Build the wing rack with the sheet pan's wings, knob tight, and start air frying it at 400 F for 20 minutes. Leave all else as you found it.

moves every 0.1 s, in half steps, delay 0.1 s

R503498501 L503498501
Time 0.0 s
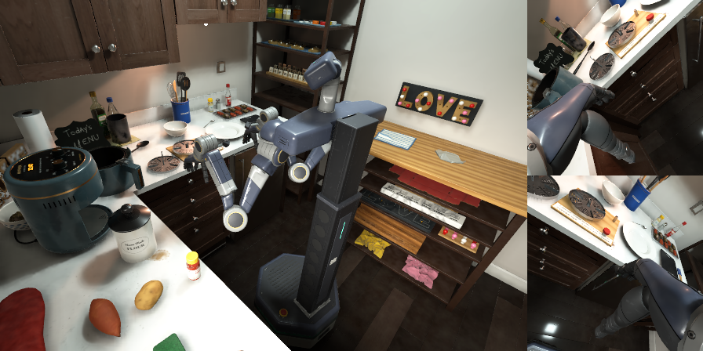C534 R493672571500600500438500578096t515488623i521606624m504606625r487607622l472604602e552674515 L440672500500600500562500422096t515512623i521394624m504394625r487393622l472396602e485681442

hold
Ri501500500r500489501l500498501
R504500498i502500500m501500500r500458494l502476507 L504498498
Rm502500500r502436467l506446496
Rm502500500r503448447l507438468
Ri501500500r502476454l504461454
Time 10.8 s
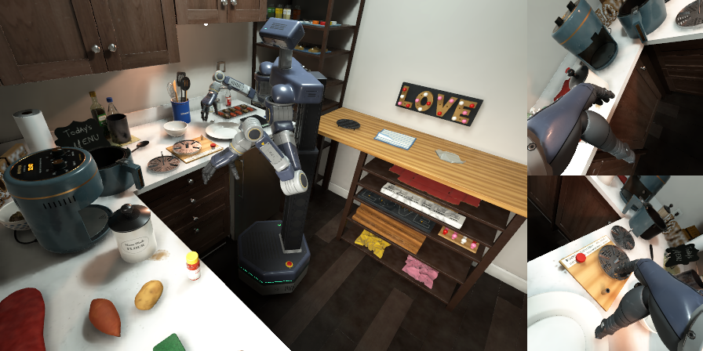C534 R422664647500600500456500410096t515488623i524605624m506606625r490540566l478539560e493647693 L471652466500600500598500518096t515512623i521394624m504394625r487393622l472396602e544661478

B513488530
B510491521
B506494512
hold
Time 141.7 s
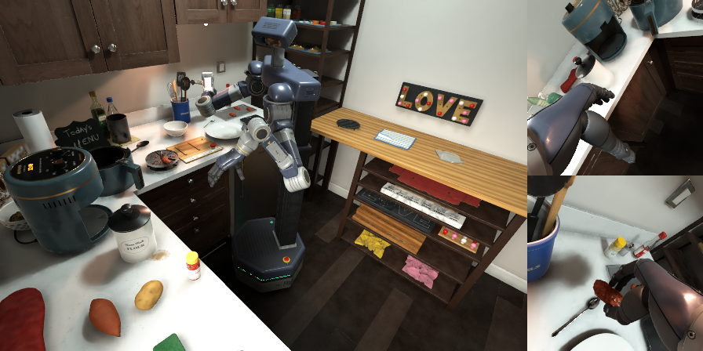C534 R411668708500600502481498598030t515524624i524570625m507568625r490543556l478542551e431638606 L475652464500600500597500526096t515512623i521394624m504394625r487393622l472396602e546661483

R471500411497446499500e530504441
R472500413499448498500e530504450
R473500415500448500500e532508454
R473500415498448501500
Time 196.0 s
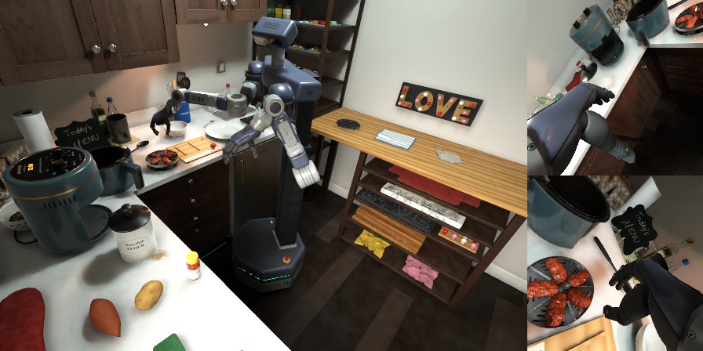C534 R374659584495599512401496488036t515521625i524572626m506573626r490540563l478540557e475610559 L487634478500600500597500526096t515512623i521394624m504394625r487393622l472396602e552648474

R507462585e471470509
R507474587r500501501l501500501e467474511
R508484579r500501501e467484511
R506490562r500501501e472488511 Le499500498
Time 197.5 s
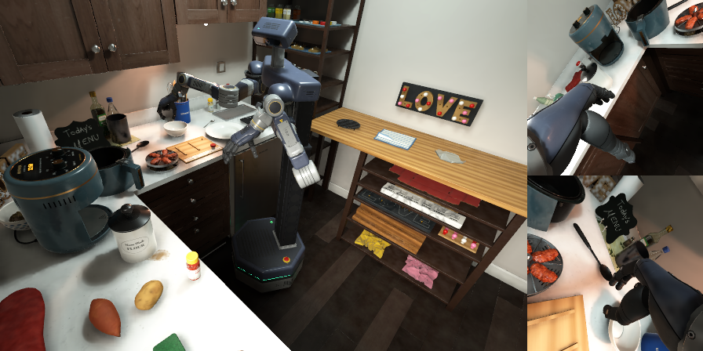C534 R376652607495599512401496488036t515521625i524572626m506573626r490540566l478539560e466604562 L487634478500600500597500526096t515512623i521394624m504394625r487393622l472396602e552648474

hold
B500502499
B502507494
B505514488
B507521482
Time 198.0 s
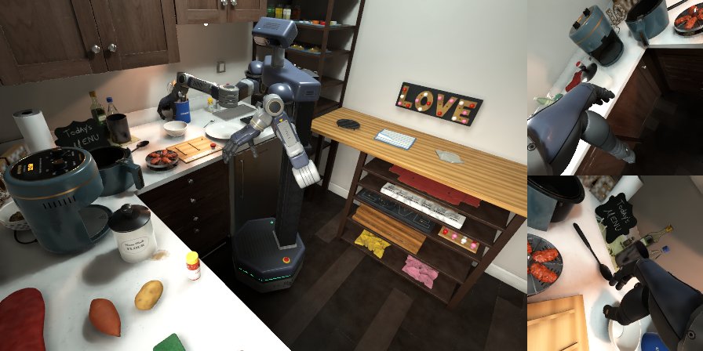C534 R377652607495599512401496489036t515521625i524572626m506573626r490540566l478539560e466604560 L486634478500600500597500525096t515512623i521394624m504394625r487393622l472396602e550648470

B509528476
B511535470
B513541465
B515545461
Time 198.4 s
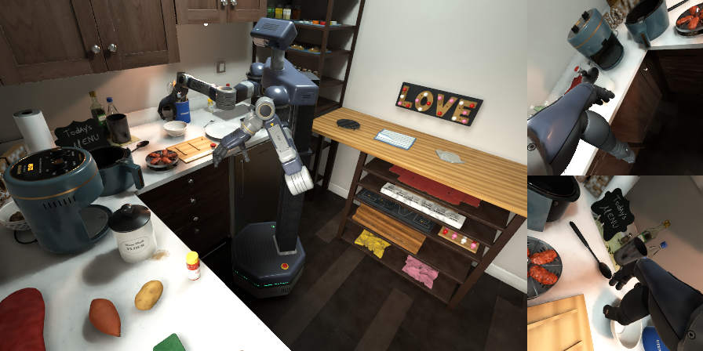C534 R378652605496599513400496497036t515521625i524572626m506573626r490540566l478539560e463604550 L476634467500600500599500517096t515512623i521394624m504394625r487393622l472396602e539648453

B517549458
B518553454
B519556452
B520557450
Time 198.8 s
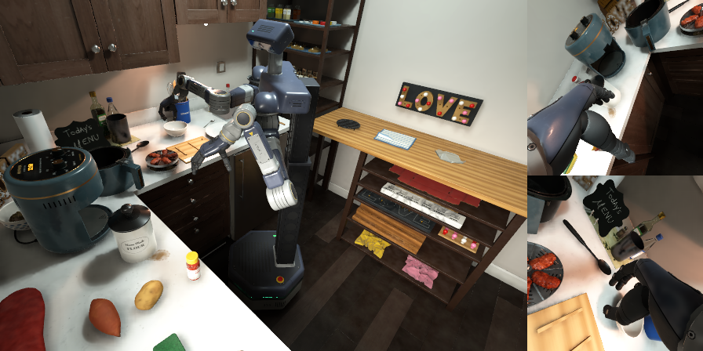C534 R380652601498599513401496511036t515521625i524572626m506573626r490540566l478539560e456604535 L458634451500600500600500503096t515512623i521394624m504394625r487393622l472396602e517648428

B521558450
R502500504 B521558450
B520557450
B519556451
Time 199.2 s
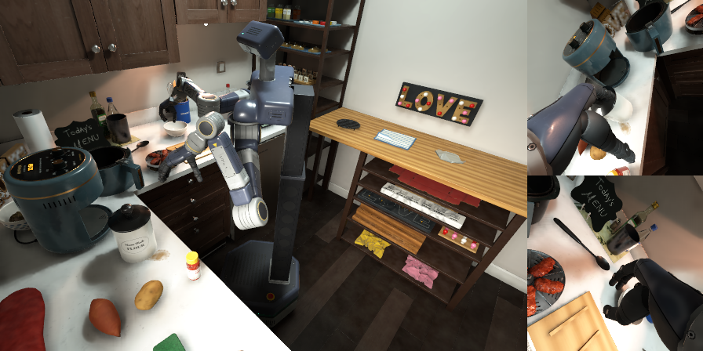C534 R381652597500599513403496526036t515521625i524572626m506573626r490540566l478539560e446604520 L435634436500600500599500488096t515512623i521394624m504394625r487393622l472396602e490647404

B518553454
B517549458
B516545461
B514540465
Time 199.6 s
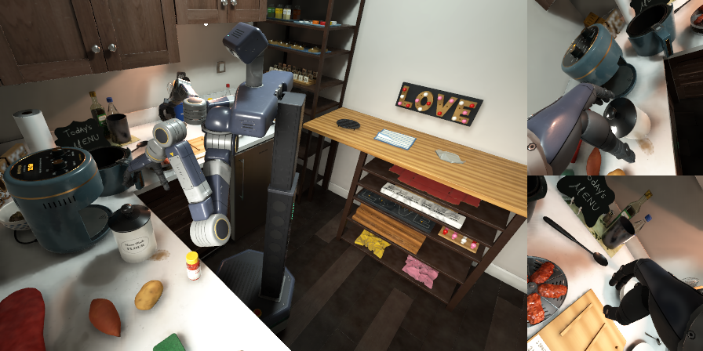C534 R381652593502599513408496539036t515521625i524572626m506573626r490540566l478539560e435604508 L412634426500600500597500474096t515512623i521394624m504394625r487393622l472396602e463647388

B511534470
B509528476
B506522482
B504515488
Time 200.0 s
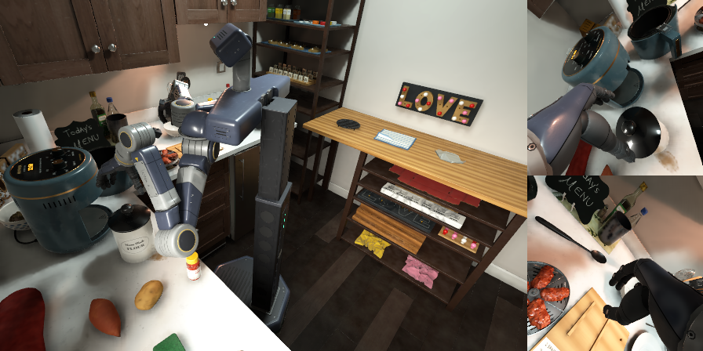C534 R381652590503599513412496547036t515521625i524572626m506573626r490540566l478539560e428603502 L398634421500600500594500465096t515512623i521394624m504394625r487393622l472396602e447647380

B502507494
hold
hold
hold
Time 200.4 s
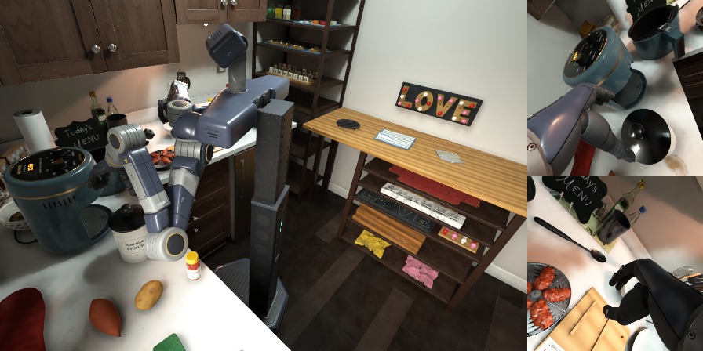C534 R381652590503599513413496548036t515521625i524572626m506573626r490540566l478539560e428603501 L395634421500600500593500464096t515512623i521394624m504394625r487393622l472396602e445647379

hold
R502500499499502503500
R503502505500506504500e498514501
R507504512498508505500
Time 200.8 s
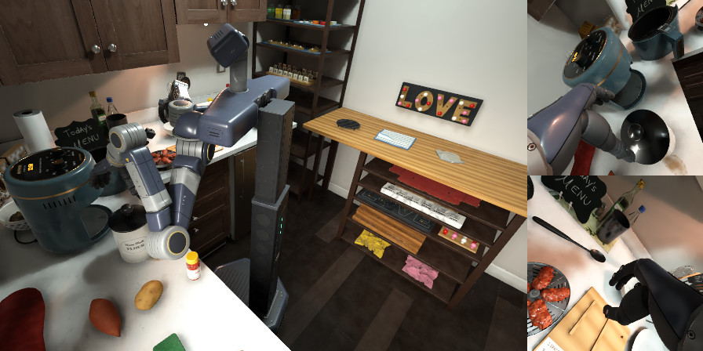C534 R381652590502599513413495550036t515521625i524572626m506573626r490540566l478539560e428605501 L395634421500600500593500464096t515512623i521394624m504394625r487393622l472396602e446648379

R510504519498510508500e497518506
R512506523498512510500e497530506
R510504524498514513500e497536506
R511504526499516516500e498536508
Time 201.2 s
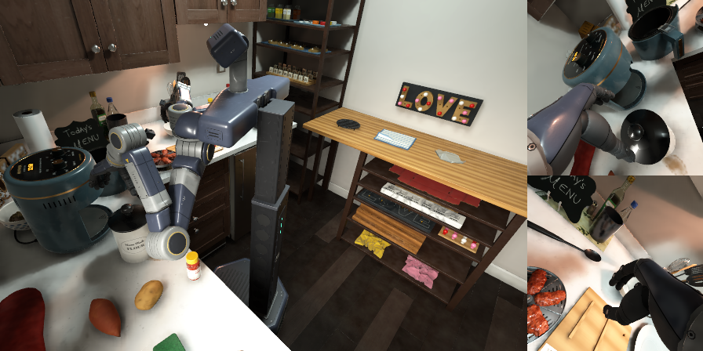C534 R383653594497599512418491557036t515521625i524572626m506573626r490540566l478539560e427610502 L395634421500600500593500464096t515512623i521394624m504394625r487393622l472396602e445647379

R516504530499518519500e498542510
R519500535499518519500e498546513
R519496540501520522500e499550516
R522494541500522525500e502554517
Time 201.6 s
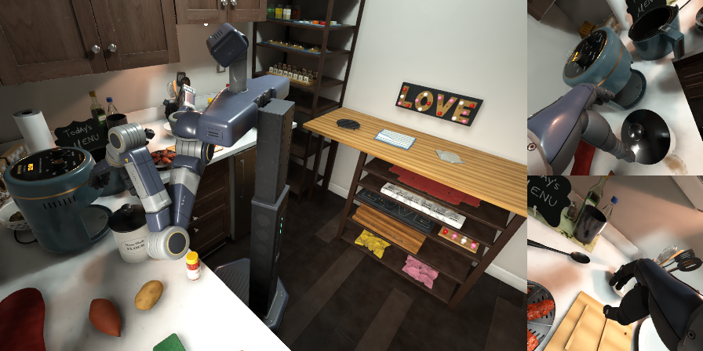C534 R385654601484598512429480567036t515521625i524572626m506573626r490540566l478539560e426620505 L395634421500600500593500464096t515512623i521394624m504394625r487393622l472396602e445648379

R524490541501520527500e505556518
R527484542504520529500e509560518
R530476543505520531500e511564521
R532470539505516536500e516568526
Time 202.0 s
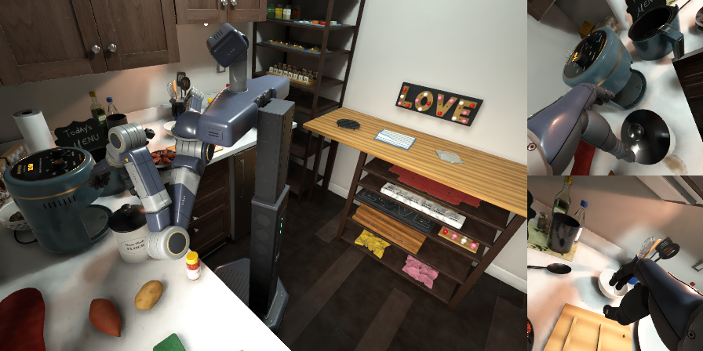C534 R389651610466592518447465577036t515521625i524572626m506573626r490540566l478539560e428634509 L395634421500600500593500464096t515512623i521394624m504394625r487393622l472396602e445648379

R535464536506514537500e521568527
R536454533509512538500e527570529
R536446526510508540500e532570531
R535438515510504540500e537570535
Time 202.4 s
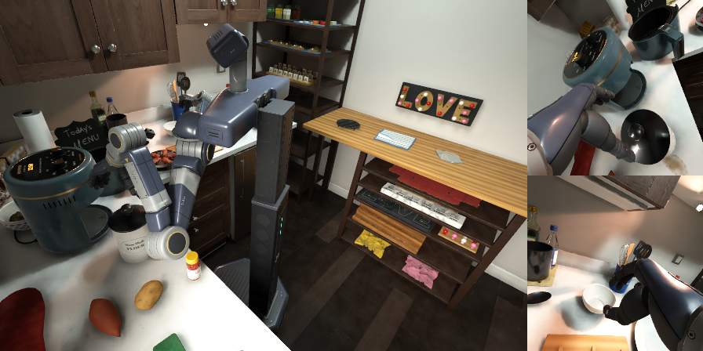C534 R396641618444578528467448579036t515521625i524572626m506573626r490540566l478539560e434649516 L395634421500600500593500464096t515512623i521394624m504394625r487393622l472396602e445648379

R529428503513496541500e542568537
R521420489516488539500e545566542
R502414470521476534500e547560550
R475420452524466524500e539548556
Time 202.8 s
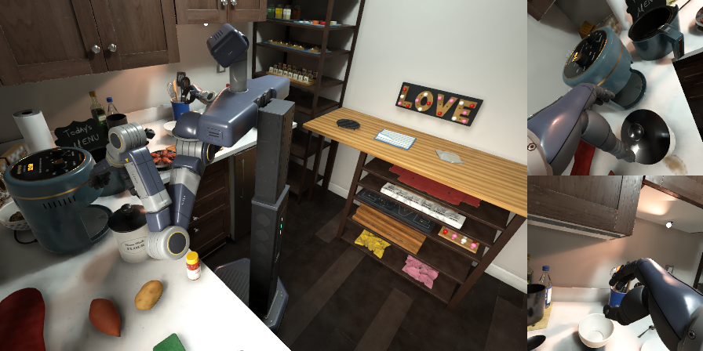C534 R400623617422555532481432570036t515522625i524572626m506573626r490540566l478539560e444663525 L395634421500600500593500464096t515512623i521394624m504394625r487393622l472396602e445648379

R453438446527462508500e523530556
R441456445528462497500e508514554
R437466450529466491500e500504555
R438472451529468487500e495500555
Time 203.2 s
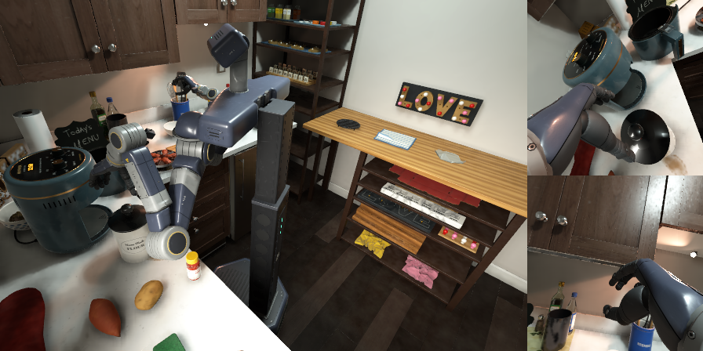C534 R388610605413547518466419548036t515522625i524572626m506573626r490540566l478539560e446667537 L395634421500600500593500464096t515512623i521394624m504394625r487393622l472396602e445648379

R444476450526468486500e492494558
R450478452525468487500e493490560
R455482454523470483500e491484564
R464486458522474482500e493480567
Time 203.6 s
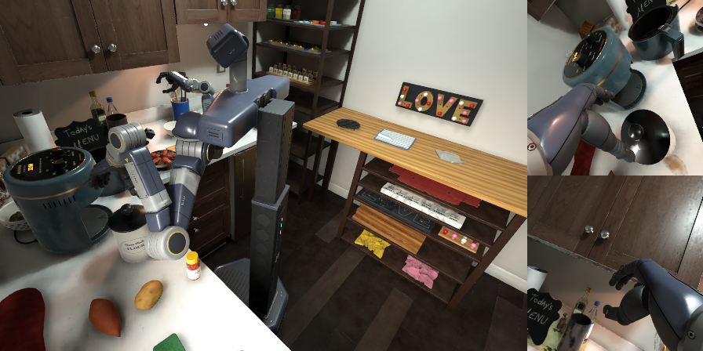C534 R375606593416554508448417520036t515522625i524572626m506573626r490540566l478539560e445665551 L395634421500600500593500464096t515512623i521394624m504394625r487393622l472396602e445648379

R473492467521476480500e498480573
R484500479520480478500e505478579
R498508496519486476500e519478583
R511518512522490477500e531480583
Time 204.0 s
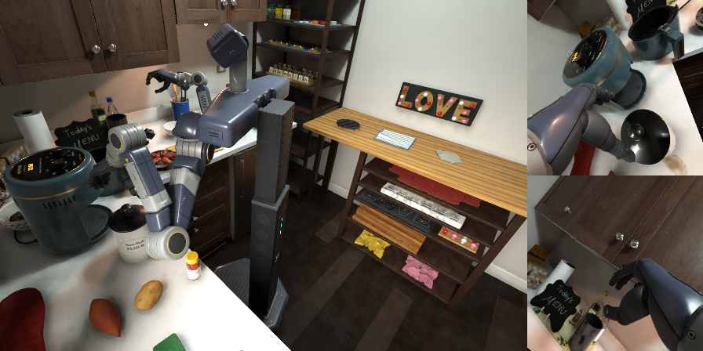C534 R370606587426567504433426498036t515522625i524572626m506573626r490540566l478539560e447660568 L395634421500600500593500464096t515512623i521394624m504394625r487393622l472396602e445648379

R522526525520492478500e542486579
R531532533518494479500e552488572
R539536538517496480500e560490566
R544540540515498481500e565492558
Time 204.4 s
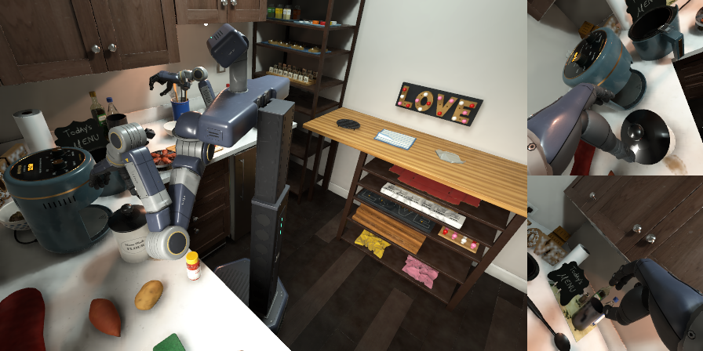C534 R375613593439578512421441484036t515522625i524572626m506573626r490540566l478539560e458657584 L395634421500600500593500464096t515512623i521394624m504394625r487393622l472396602e445648379

R546544539512498480500e567492550
R549548537509498479500e569492545
R552552538506500477500e571492539
R555554534502500478500e571490532
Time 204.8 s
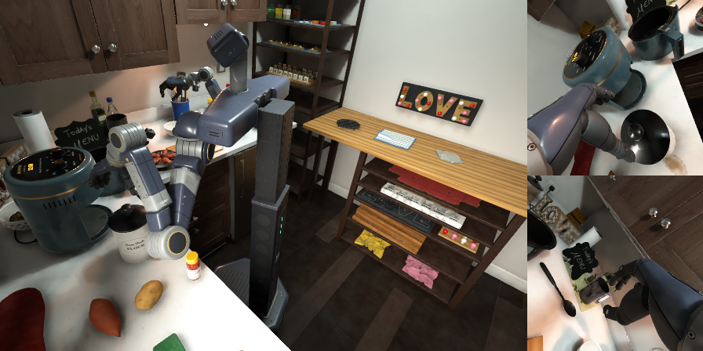C534 R386624602452586518413456478036t515522625i524572626m506573626r490540566l478539560e474656594 L395634421500600500593500464096t515512623i521394624m504394625r487393622l472396602e445648379

R556554534499500478500e572492525
R559556530499500478500e569492520
R559554525498500479500e567492514
R560552523496500480500e564492509
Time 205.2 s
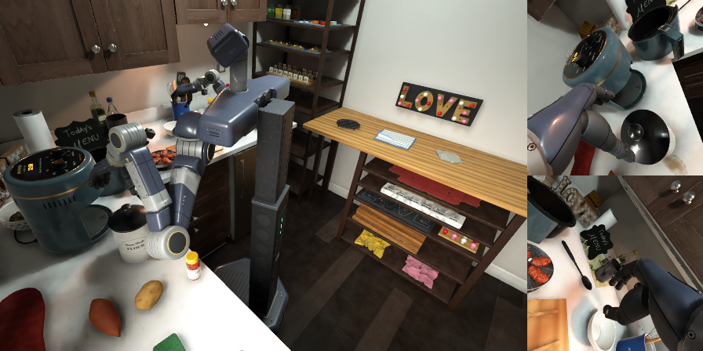C534 R399637609467593518407471478036t515522625i524572626m506573626r490540566l478539560e490654598 L395634421500600500593500464096t515512623i521394624m504394625r487393622l472396602e445648379

R560552520494502480500e562490506
R559550516492502481500e560490502
R557544513492502481500e555490500
R555542509492502484500e550492496
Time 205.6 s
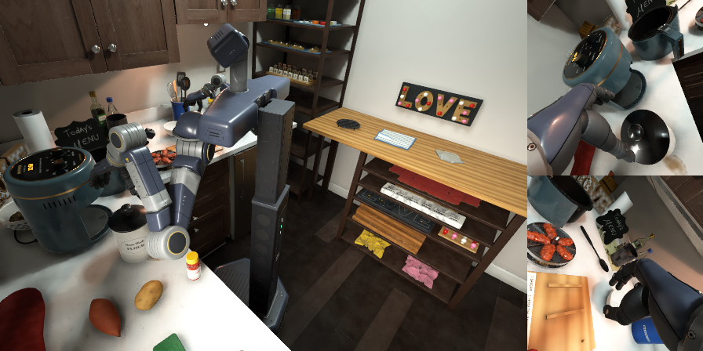C534 R412649613481597514403484481036t515522625i524572626m506573626r490540566l478539560e504653599 L395634421500600500593500464096t515512623i521394624m504394625r487393622l472396602e445648379

R553538506491502487500e548494493
R549534503491502487500e544494493
R545530503492502489500e537494494
R539528502493502490500e535494493
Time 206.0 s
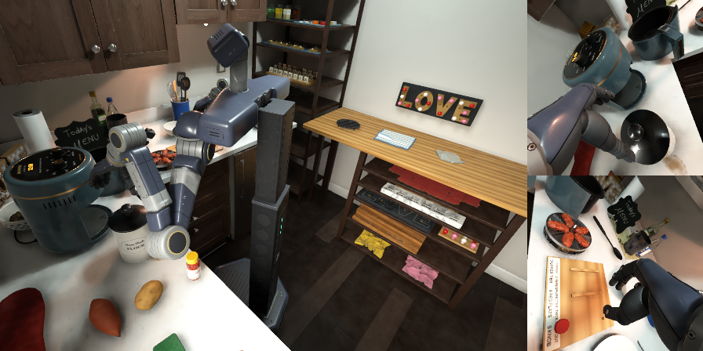C534 R424657614492599507402493483036t515522625i524572626m506573626r490540566l478539560e513652597 L395634421500600500593500464096t515512623i521394624m504394625r487393622l472396602e445648379

R536524499494502492500e529494491
R531518499494502492500e523496492
R526514498494502494500e520498494
R521512498495500496500e516498496
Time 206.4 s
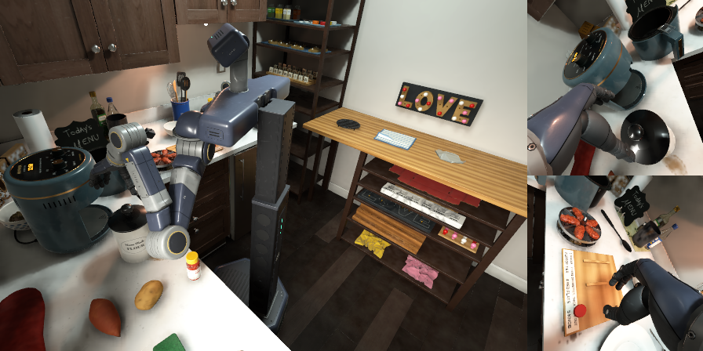C534 R431662613498600502401498485036t515522625i524572626m506573626r490540566l478539560e519651595 L395634421500600500593500464096t515512623i521394624m504394625r487393622l472396602e445648379

R517508498496500497500e512498496
R511504499e508498498
Re502498499
hold
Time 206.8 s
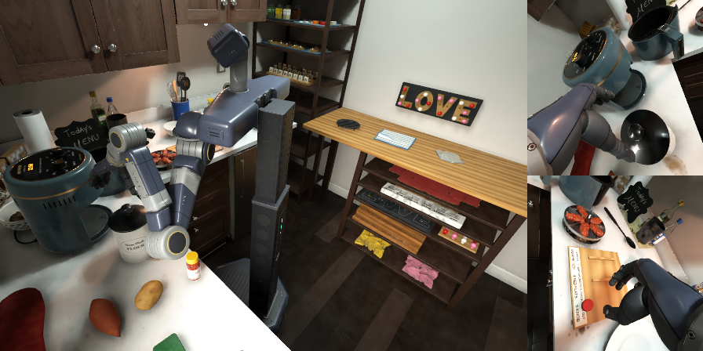C534 R434664613500600500401500485036t515522625i524572626m506573626r490540566l478539560e521651594 L395634421500600500593500464096t515512623i521394624m504394625r487393622l472396602e445648379

hold
hold
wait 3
R502500495
hold
